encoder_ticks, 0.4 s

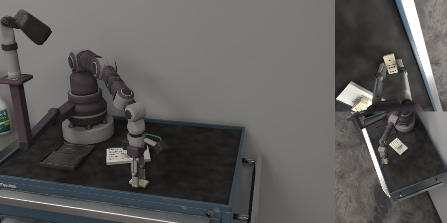R joints 44 77 -9 40 -18 62 -19, 261 -258 18, 0 0 -100, -18 -98 0, 23. Camera 565 -1106 581, -23 89 -39, 97 25 -2
2548,2927,1949,2500,1841,2755,1828,23

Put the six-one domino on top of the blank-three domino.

2548,2891,1951,2522,1839,2770,1838,0
